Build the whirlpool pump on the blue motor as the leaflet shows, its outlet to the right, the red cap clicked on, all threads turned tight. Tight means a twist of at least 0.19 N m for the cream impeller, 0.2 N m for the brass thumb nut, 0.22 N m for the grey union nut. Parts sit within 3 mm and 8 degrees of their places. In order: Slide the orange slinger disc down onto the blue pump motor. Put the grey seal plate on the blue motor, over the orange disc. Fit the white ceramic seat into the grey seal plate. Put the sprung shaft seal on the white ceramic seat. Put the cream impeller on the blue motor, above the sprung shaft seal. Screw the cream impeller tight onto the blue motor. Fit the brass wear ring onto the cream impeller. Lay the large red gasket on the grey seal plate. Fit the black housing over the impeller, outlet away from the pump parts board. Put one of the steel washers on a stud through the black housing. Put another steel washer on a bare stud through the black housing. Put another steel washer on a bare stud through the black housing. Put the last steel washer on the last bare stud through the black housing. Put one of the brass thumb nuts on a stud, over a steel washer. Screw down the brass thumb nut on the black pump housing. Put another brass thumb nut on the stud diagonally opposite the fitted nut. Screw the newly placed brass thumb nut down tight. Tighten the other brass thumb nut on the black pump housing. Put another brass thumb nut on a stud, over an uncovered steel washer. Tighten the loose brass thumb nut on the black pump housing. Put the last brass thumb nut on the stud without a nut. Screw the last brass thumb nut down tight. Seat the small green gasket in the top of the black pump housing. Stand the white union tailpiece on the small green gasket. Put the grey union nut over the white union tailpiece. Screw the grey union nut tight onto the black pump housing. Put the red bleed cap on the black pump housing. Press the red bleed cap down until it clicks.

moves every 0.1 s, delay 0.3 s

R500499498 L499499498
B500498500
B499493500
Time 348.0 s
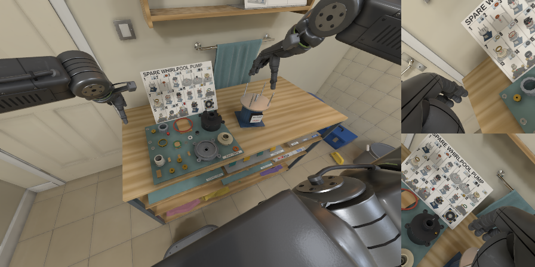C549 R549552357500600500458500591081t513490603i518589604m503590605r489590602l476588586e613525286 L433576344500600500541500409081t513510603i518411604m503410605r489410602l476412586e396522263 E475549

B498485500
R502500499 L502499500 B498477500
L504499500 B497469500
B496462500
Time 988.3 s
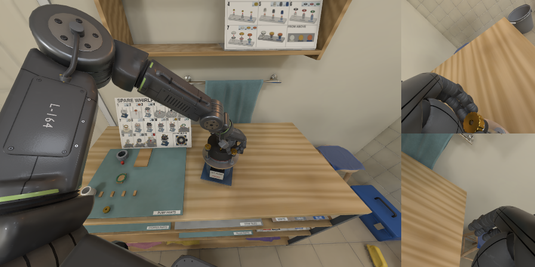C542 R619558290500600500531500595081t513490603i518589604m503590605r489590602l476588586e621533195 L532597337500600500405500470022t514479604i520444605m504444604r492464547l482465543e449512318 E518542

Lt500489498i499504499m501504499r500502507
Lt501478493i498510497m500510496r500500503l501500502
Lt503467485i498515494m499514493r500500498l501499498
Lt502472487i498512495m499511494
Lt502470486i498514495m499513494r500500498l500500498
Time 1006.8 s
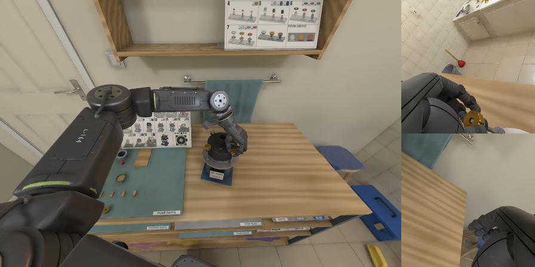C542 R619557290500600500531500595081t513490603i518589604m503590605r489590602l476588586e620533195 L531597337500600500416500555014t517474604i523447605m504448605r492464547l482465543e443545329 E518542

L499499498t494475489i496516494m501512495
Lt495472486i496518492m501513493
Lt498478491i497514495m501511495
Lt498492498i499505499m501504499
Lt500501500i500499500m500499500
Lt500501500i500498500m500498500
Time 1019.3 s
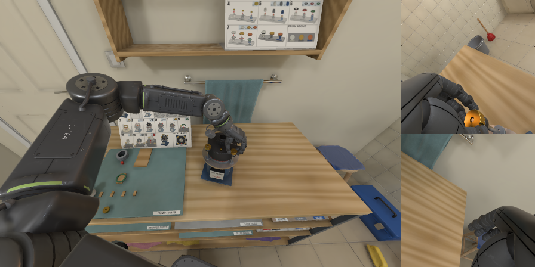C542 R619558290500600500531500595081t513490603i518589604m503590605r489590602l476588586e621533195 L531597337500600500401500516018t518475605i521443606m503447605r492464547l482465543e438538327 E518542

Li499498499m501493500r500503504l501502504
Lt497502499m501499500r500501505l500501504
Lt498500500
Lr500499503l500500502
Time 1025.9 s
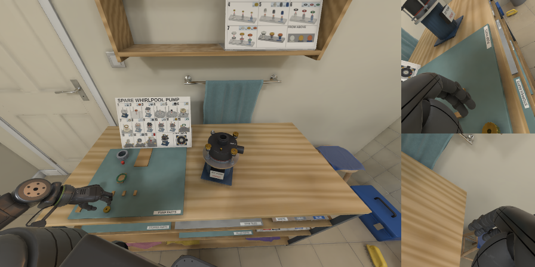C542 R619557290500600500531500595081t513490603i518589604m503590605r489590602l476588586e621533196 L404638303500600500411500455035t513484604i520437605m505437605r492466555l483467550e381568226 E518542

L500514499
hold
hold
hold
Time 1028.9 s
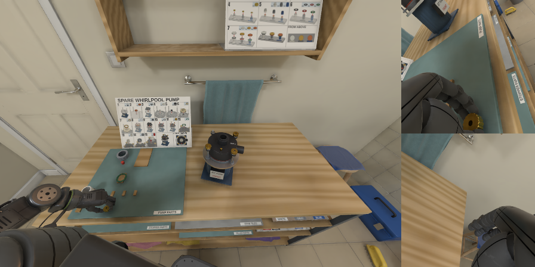C542 R619557290500600500531500595081t513490603i518589604m503590605r489590602l476588586e621533196 L404645304500600500411500455018t513476604i520447605m506445605r492466549l482466544e380571229 E518542

L518468568500487500500e489491555
L524468568501487500500t501490497r499499499
L530468566501487500500t501488497i499504499m499507498
L535469564501487500500t501487496i499505498m499507497
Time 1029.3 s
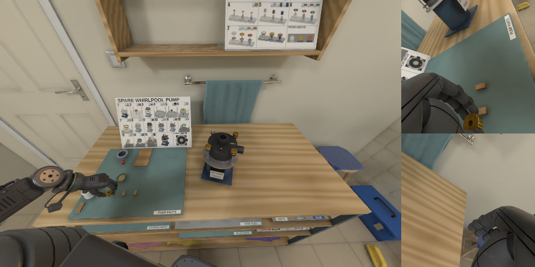C542 R619557290500600500531500595081t513490603i518589604m503590605r489590602l476588586e621533196 L406635317500600499415500447018t513476604i520447605m506445605r492465548l482465543e377568238 E518542

L541469561501487500500m499508497r500499500
L546470558501487500500
L551470554501487500500i499505499
L555470549501487500500
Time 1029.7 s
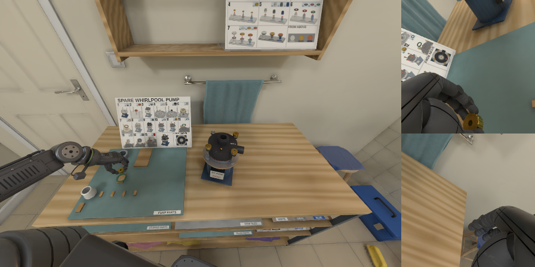C542 R619558290500600500531500595081t513490603i518589604m503590605r489590602l476588586e621533196 L414626338500600499423499436017t513475604i520446605m505445605r491465547l482465543e375564256 E518542

L558470544501487500500
L562470540502487500500
L565471535502487500500
L567471530502488500500e533476555
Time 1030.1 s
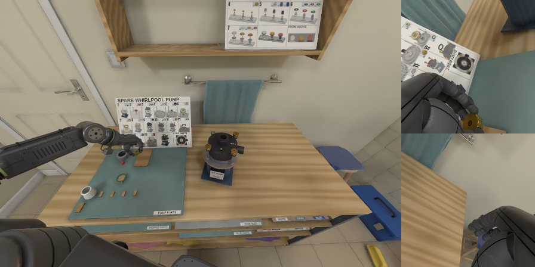C542 R619558290500600500531500595081t513490603i518589604m503590605r489590602l476588586e621533196 L428617355500600498433499426017t513475604i520446605m505445605r491464547l482465543e378558276 E518542

L569471525501488500500e536475553
L571471521501488500500e541473551
L572471515501488499500e544473547
L574472510501488499500
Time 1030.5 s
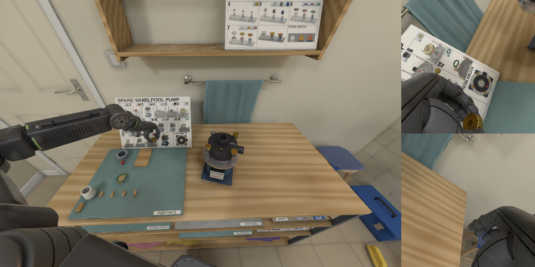C542 R619558290500600500531500595081t513490603i518589604m503590605r489590602l476588586e621533195 L448608367500600499443499418017t513475604i520446605m505445605r491464547l482465543e385552293 E518542

L574471505501488499500
L574472501501488500500
L574472497501488500500t500488497e558476533
L574473492501489500500e562475529
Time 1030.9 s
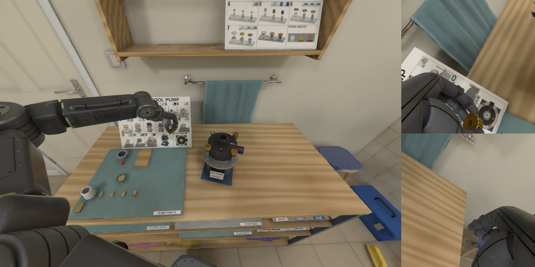C542 R619558290500600500531500595081t513490603i518589604m503590605r489590602l476588586e621534195 L469600373500600499454499411017t513475604i520446605m505445605r491464547l482465543e398543308 E518542

L570474489501489500500e561476523
L564476486501490499500e558480518
L554483487500491499500e550486513
L541495488500494499500e540493510
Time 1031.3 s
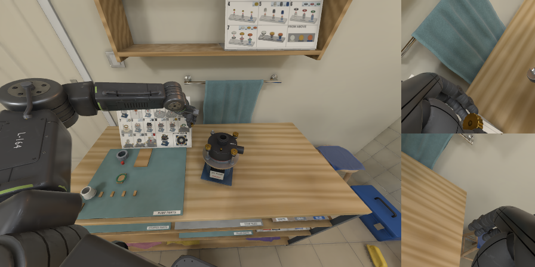C542 R619558290500600500531500595081t513490603i518589604m503590605r489590602l476588586e621534195 L492591373500600499466499406017t513475604i520447605m505445605r491464547l482465543e416536319 E518542

L527503492500496499500
Lt499490497i500504499m500507497
Lt499492498i500503499m500506498
hold
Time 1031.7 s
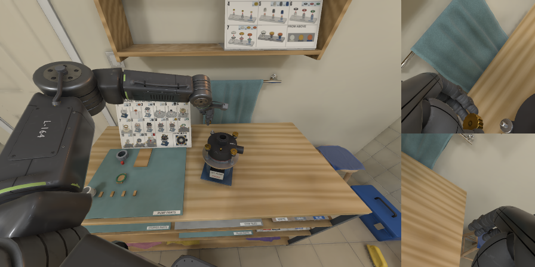C542 R619558290500600500531500595081t513490603i518589604m503590605r489590602l476588586e621534195 L510585369500600500475500403017t513475605i520447605m505445605r491464547l482465543e432531324 E518542

hold
hold
hold
hold
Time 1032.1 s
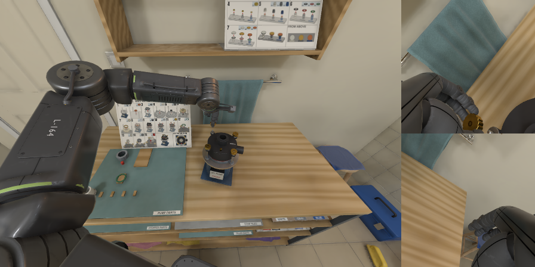C542 R619558290500600500531500595081t513490603i518589604m503590605r489590602l476588586e621534195 L514587368500600500477500403017t512476605i520447605m505445605r491464547l482465543e435531325 E518542

L498499499
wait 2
L498501499
L498503499
L498505498
L499506498500500501500
L499506498
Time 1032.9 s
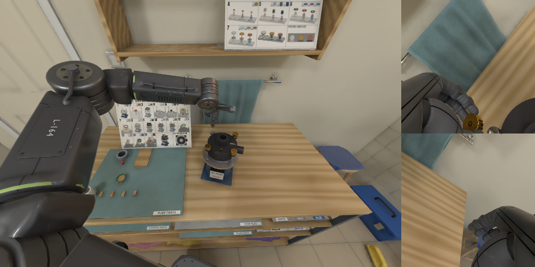C542 R619558290500600500531500595081t513490603i518589604m503590605r489590602l476588586e621534195 L514587368500600500477500403017t512476605i520447605m505445605r491464547l482465543e435531325 E518542

L499507498
L499507499
L499507499t501491497
L499507499
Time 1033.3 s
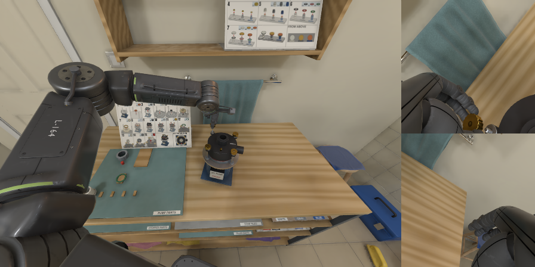C542 R619558290500600500531500595081t513490603i518589604m503590605r489590602l476588586e621534195 L514589368500600500477500403017t512476605i520447605m505445605r491464547l482465543e435532325 E518542

L498507499
L498506499
L498505499
L499503499
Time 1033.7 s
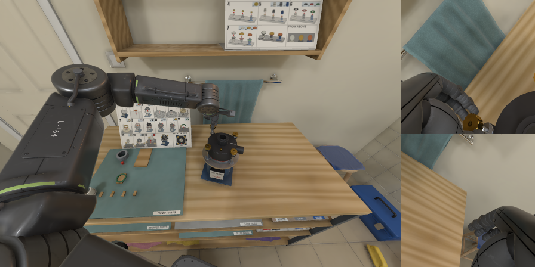C542 R619558290500600500531500595081t513490603i518589604m503590605r489590602l476588586e621534195 L514591368499600500477500403017t512476604i520447605m505445605r491464547l482465543e436533326 E518542

L499502499
L499502499
L499502499
L499502499
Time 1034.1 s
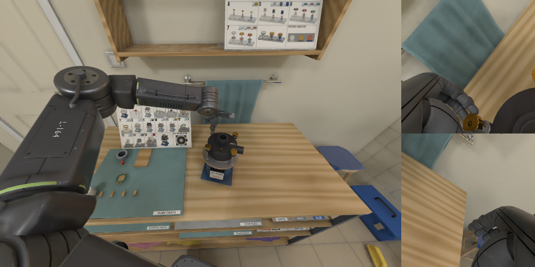C542 R619558290500600500531500595081t513490603i518589604m503590605r489590602l476588586e621534195 L514593368500600500477500403017t513476604i520447605m505445605r491464547l482465543e436534326 E518542

L499502499
L498502499
L498502499
L498503499
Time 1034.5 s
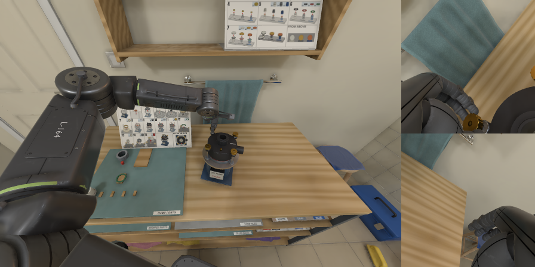C542 R619558290500600500531500595081t513490603i518589604m503590605r489590602l476588586e621534195 L514594368499600500477500403017t513476604i520447605m505445605r491464547l482465543e436534326 E518542

hold
L499502499
L499502499
hold
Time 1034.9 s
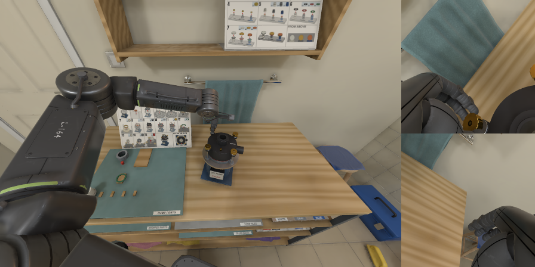C542 R619558290500600500531500595081t513490603i518589604m503590605r489590602l476588586e621534195 L514595368499600500477500403017t513476604i520447605m505445605r491464547l482465543e436535326 E518542

hold
hold
hold
L498499499501511500500
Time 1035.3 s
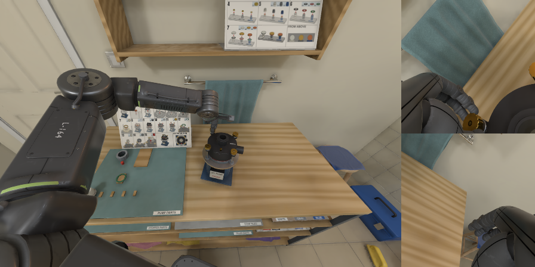C542 R619558290500600500531500595081t513490603i518589604m503590605r489590602l476588586e621534195 L514596368499600500477500403017t513475604i520446605m505445605r491464547l482465543e436535326 E518542

L498499498500524500500e485502497
L498499498500544500500
L497500497499559500500
L497500498500569499500t500490498i499505499m501508497
L497499498500573498500m501509496
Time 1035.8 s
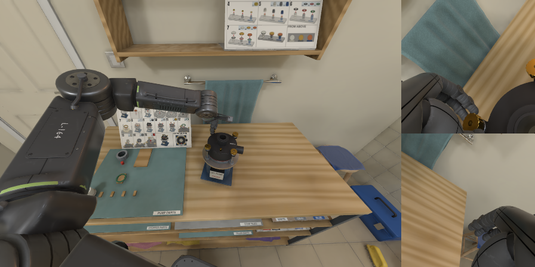C542 R619558290500600500531500595081t513490603i518589604m503590605r489590602l476588586e620534195 L514596368499600500469500405017t513476604i520446605m505445605r491464547l482465543e434535326 E518542

L497499499500575498500t500490498i499507499m500510496
L497499499500575497500i499506498
L498499499500576497500e533531512
L498499499499573497500
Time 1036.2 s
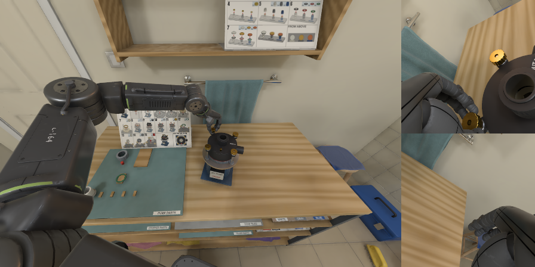C542 R619558290500600500531500595081t513490603i518589604m503590605r489590602l476588586e621534195 L513596367497600499418497443017t513474604i520446605m505444605r491464547l482465543e427540325 E518542

L498499498499555497500
L499499498499533497500
hold
Lt500490497i499504499m500507497
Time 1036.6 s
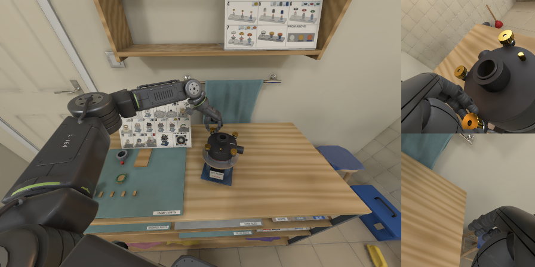C542 R619557290500600500531500595081t513490603i518589604m503590605r489590602l476588586e621534195 L513596367498600501402498518017t513475605i520446605m505445605r491464547l482465543e433550328 E518542

Lt499492498i499502500m500506498
Lt500491497i499503499
Lt500492498m500505498
L498499499500500500500t500497499i500501499m500502499
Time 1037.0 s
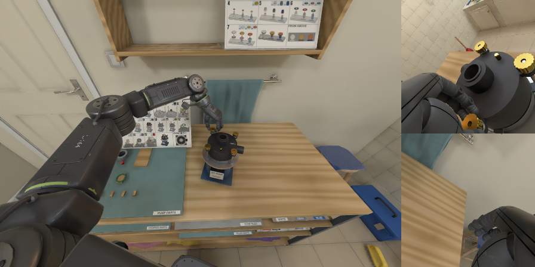C542 R619557290500600500531500595081t513490603i518589604m503590605r489590602l476588586e621533195 L513595367500600500411500545017t513475605i520447605m505445605r491464547l482465543e440552329 E518542

Lt500501500i500499500m500499500
Li500498500
Lt500502500i500498500m500498500
Lt500502500i500497500m500498500
Li500499500m500498500
hold
L499499499500498500500t500501500i500499500m501500500r500501503l500500502
L500500499500487500500l500501503
